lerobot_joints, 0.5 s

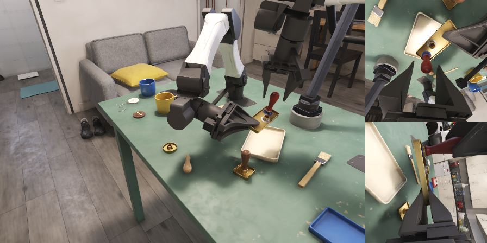R joints 32 37 88 53 16 10, 289 38 111, -50 82 -27, -2 30 95, 8. L joints 63 2 89 77 84 -69, 222 35 175, -1 -22 -98, 74 -66 14, 50. Camera 713 426 450, -40 -76 -51, -87 49 -5
{"right_j1.pos": 32.0, "right_j2.pos": 36.7, "right_j3.pos": 88.2, "right_j4.pos": 53.4, "right_j5.pos": 15.7, "right_j6.pos": 9.6, "right_grip.pos": 11, "left_j1.pos": 62.8, "left_j2.pos": 2.3, "left_j3.pos": 89.4, "left_j4.pos": 77.2, "left_j5.pos": 83.7, "left_j6.pos": -69.1, "left_grip.pos": 67}

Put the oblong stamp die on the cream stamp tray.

{"right_j1.pos": 32.0, "right_j2.pos": 36.7, "right_j3.pos": 88.2, "right_j4.pos": 53.4, "right_j5.pos": 15.7, "right_j6.pos": 9.6, "right_grip.pos": 5, "left_j1.pos": 62.8, "left_j2.pos": 2.3, "left_j3.pos": 90.4, "left_j4.pos": 76.1, "left_j5.pos": 83.7, "left_j6.pos": -69.1, "left_grip.pos": 58}
